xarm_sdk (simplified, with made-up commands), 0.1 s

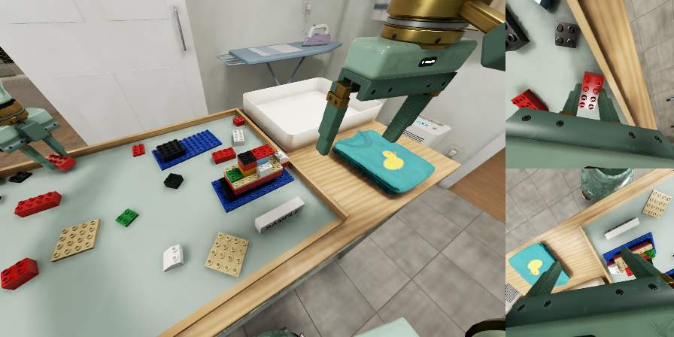R 381 -227 200, 0 0 -100, 0 100 0, 110. L 667 407 43, 0 0 -100, 89 -45 0, 30. Base. Head -14 46. Camera 220 -19 352, 67 -17 -72, -25 -97 0
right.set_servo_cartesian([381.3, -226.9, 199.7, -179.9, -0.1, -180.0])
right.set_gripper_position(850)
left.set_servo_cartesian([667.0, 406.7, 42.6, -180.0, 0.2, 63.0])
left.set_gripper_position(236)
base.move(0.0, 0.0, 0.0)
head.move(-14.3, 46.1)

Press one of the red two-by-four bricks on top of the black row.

right.set_servo_cartesian([380.9, -227.4, 199.9, -179.9, -0.1, -180.0])
left.set_servo_cartesian([664.6, 382.7, 73.9, -180.0, 0.2, 59.0])
left.set_gripper_position(0)
